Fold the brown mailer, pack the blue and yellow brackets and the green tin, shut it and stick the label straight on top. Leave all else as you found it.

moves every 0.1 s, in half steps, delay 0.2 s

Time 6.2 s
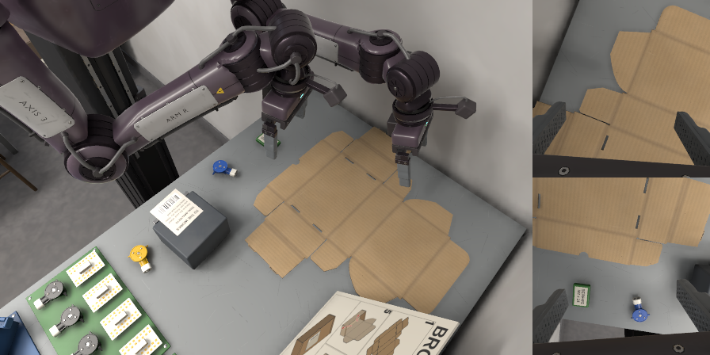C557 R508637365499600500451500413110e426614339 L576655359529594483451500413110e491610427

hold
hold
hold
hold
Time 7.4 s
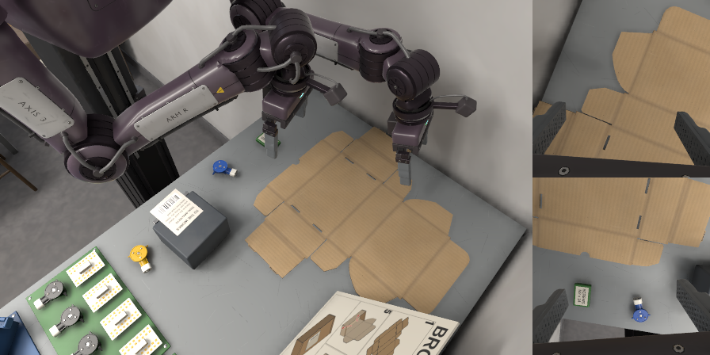C557 R507637365500600500450500413110e426614340 L575654359530594483451500413110e491610426

E381516
E388515
E413512
E447507
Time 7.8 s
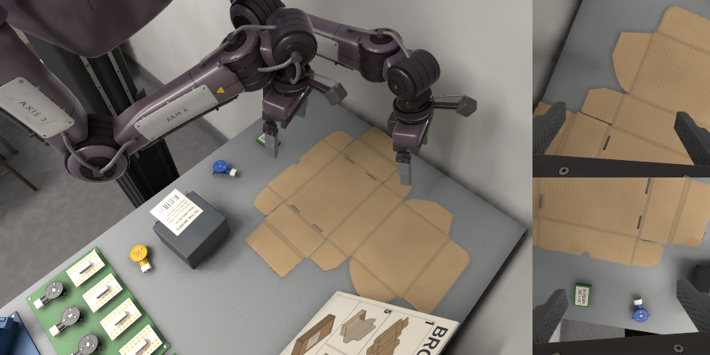C557 R507637365500600500450500413110e426614340 L575654359530594483451500413110e491610426

hold
hold
hold
hold
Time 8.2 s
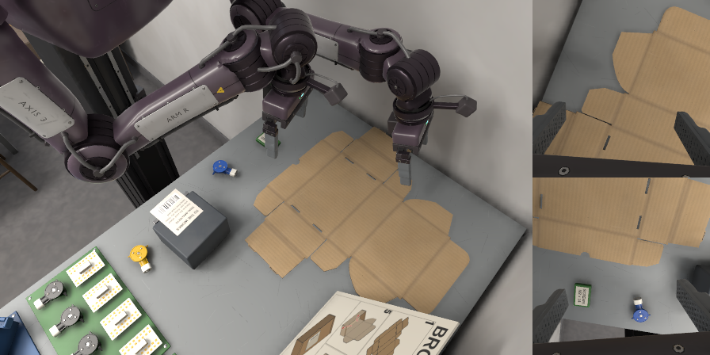C557 R507637365500600500450500413110e426614340 L575654359530594483451500413110e491610426

hold
hold
R502522464498506496460 L500508515502506504460
R508546429495512493460 L504520529504512505460
R510556415495514493460 L504526533505516507460
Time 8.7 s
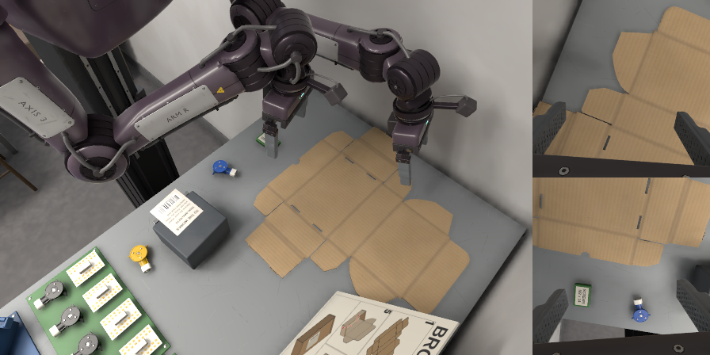C557 R507639362501600499449500414110e425614339 L576655360528594483450500414110e491610426

R510554415494514492500 L505524535505516507500
R509556415494516492460 L505522535505514507460
R508554418494516492460 L505522537507514506460
R509552417494514492460 L505522537507516506460
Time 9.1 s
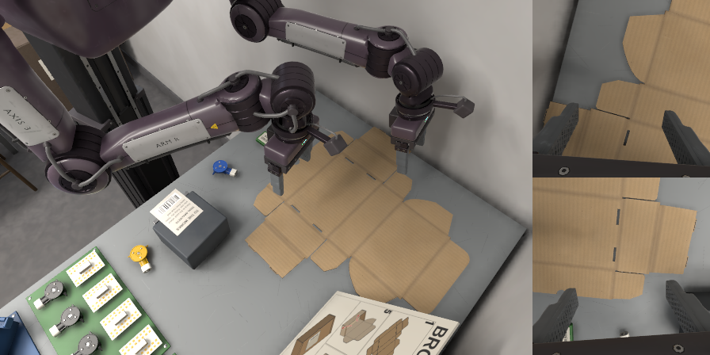C557 R510653341506600495438499421067e419615334 L577662368521597484439500421063e491610427

R509554417494514492460 L505524535505516507460
R510554419495514493460 L507524532505514507460
R513552424495512493469 L509526526505512507500
R516550438495510493500 L515530515504508505500
